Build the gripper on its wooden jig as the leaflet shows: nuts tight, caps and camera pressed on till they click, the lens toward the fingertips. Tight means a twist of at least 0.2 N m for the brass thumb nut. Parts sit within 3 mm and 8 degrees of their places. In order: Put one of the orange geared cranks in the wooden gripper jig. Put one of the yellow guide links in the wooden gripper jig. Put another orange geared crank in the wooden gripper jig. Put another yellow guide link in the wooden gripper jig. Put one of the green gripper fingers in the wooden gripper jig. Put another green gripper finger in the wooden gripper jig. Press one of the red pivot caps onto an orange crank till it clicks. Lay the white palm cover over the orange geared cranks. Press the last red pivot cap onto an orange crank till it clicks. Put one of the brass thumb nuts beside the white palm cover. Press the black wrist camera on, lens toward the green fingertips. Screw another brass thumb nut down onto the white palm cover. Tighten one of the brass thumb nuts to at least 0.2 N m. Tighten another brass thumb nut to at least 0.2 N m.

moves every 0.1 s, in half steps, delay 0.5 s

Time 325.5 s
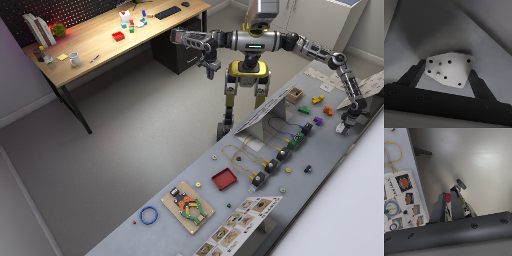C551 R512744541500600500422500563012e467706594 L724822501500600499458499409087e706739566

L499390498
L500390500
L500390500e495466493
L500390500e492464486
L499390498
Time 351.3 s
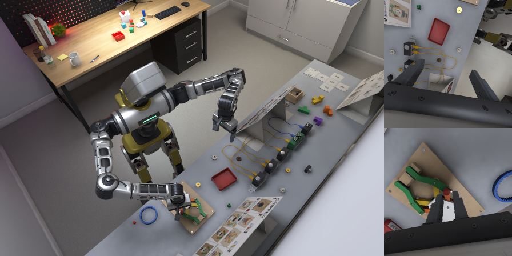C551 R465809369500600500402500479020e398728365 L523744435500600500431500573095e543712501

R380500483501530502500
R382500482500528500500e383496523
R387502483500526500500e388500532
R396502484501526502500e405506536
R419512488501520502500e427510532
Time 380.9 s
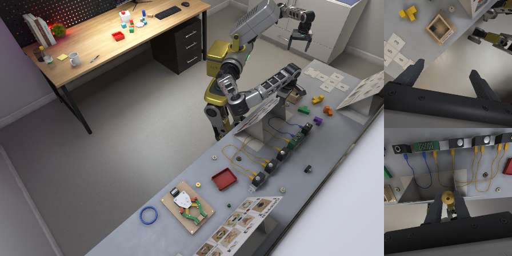C551 R599744483500600500437500422025e538709453 L652744602500600500403500523095e634712667

B500500465
R499500498500502500500 L501500497 B500500458
B500500451
B500500446
B500500440
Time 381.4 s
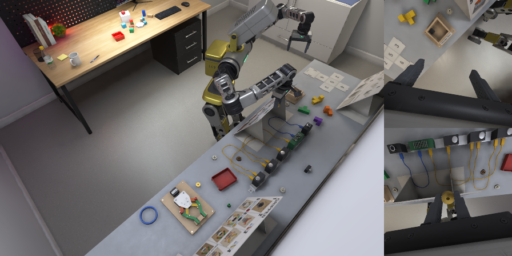C551 R594744480500600500433500426025e531709453 L654744595500600500404500529095e639712662

B500500435
B500500431
R498500501 B500500427
B500500423
L499500498 B500500420
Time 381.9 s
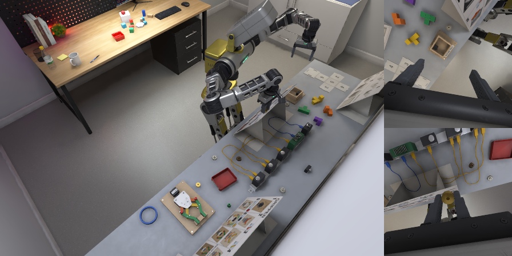C551 R575744471500600500419500441025e507709457 L655744573500600500411500546095e653712642

B500500418
B500500417
B500500416
B500500416
B500500416
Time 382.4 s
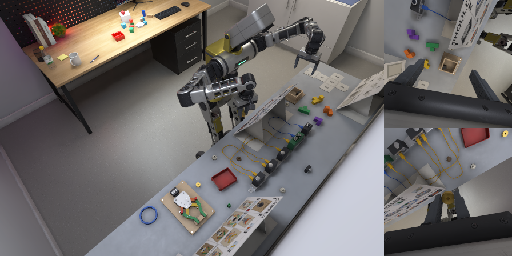C551 R540744466500600500405500468025e474710472 L647744539500600500430500571095e666712609

B500500417
B500500419
B500500422
R500500500 B500500426
B500500429
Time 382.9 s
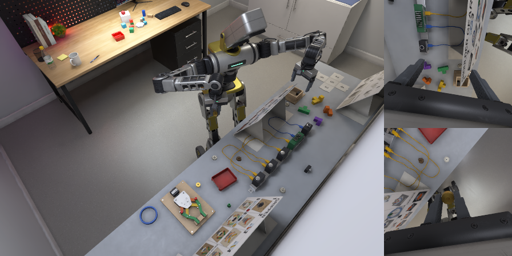C551 R508744472500600500400500496025e444710498 L632744511500600500453500588095e669712568

B500500434
L501500502 B500500439
B500500444
B500500450
B500500456
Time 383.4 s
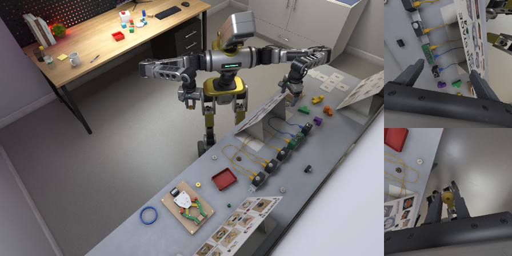C551 R476744487500600500404500528025e425710530 L606744486500600500483500598095e660712532

R502500499 L502500499 B500500463
B500500470
B500500477
B500500485
R501500497 L503500501 B500500492
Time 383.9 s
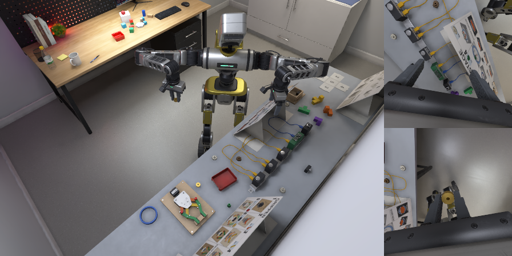C551 R461744501500600500410500544025e417710555 L588744476500600500500500600095e648712510

hold
hold
hold
hold
L509508495500492500463
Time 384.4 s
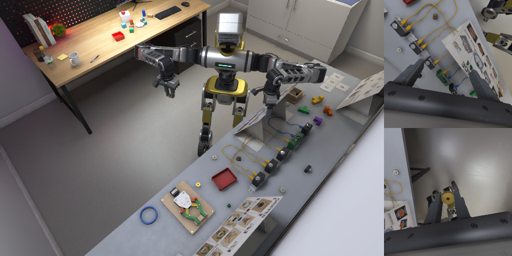C551 R455744507500600500414500551025e416709564 L581744473500600500508500600095e643712502

L519518488500480500500
L538534475500462500500
L553550465500444500500
L568564455500428500500
L577572450500418500500
L582574446500414500500
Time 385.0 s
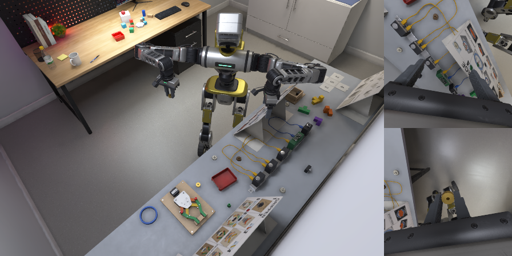C551 R455744507500600500414500551025e416709564 L582745472500600500504500600064e644713503

L582576446500414500500
L583576447499414498500e516518520
L583576447499414498500e508512510
L582574446497414499500
L582576446498414501500
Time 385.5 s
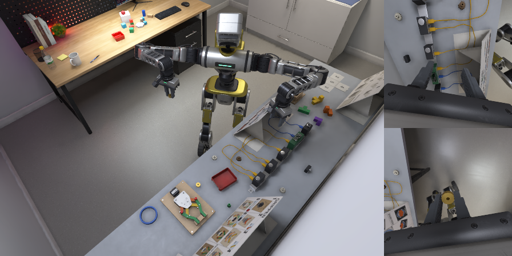C551 R455744507500600500414500551025e416709564 L599761461500600500445499584058e652722509

L582576446498414501500
L579574444500416500500
L576572446499418498500
L571568450497424499500
L557562459497438499500
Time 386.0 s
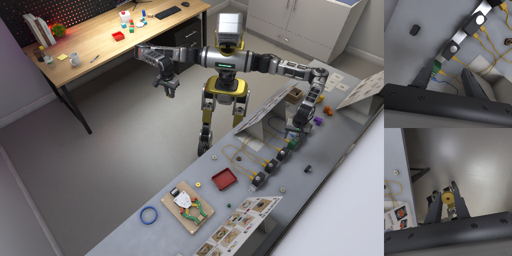C551 R455744507500600500414500551025e416710564 L623784445500600500400500510058e654727511

L542556469498454501500
L521552481498474501500e476514477
L507546491500490500500e481514484
L500534496e488514492
L499522498e495512498
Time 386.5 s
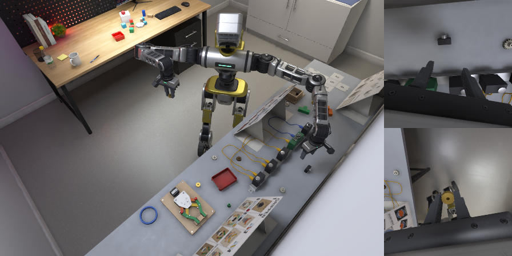C551 R455744507500600500414500551025e416710564 L642801433500600500416500446058e647732503

L499508498e498504501
Le498498501
hold
hold
L500506500
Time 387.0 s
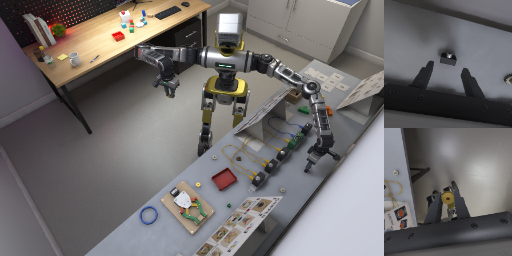C551 R455744507500600500414500551025e416710564 L647814430500600501427500432058e643737498

L500512500
L500524500
L500534500497498499500
L500538500
L498536501
